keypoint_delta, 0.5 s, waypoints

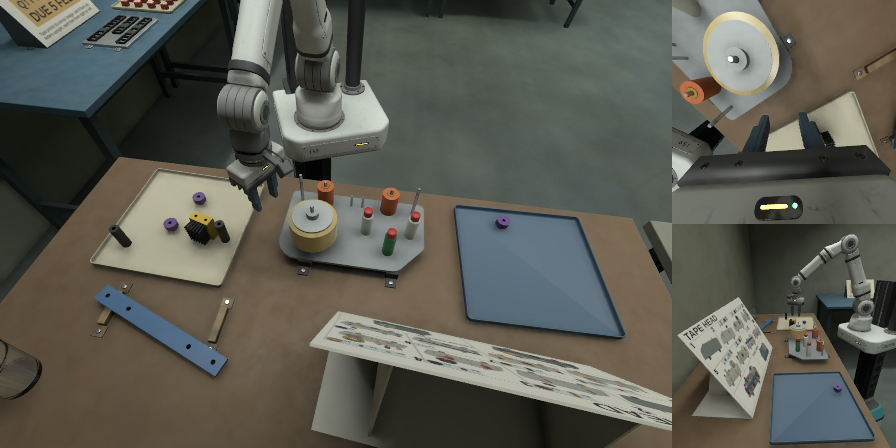R -147 551 490, 0 100 0, -60 0 -80, 40. Base. Camera 721, 1 79 61, 100 -2 0

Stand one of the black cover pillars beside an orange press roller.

R377556505499500499499499499 B500500500
